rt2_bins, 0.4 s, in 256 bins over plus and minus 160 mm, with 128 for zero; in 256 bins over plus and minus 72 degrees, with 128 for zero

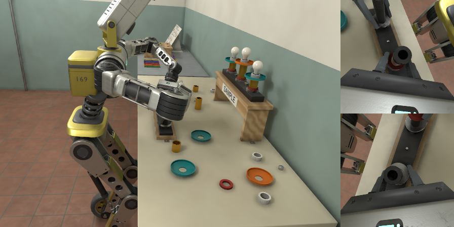R 294 -65 51, -27 45 -85, 87 50 -1, 53. L 296 82 79, -32 -56 -77, -87 50 0, 43. Base. Camera 153 -1155 618, 13 89 -43, 99 -12 7

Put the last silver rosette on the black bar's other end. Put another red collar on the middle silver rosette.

0 128 128 124 128 127 128 91 129 128 111 128 128 128 112 128 128 128
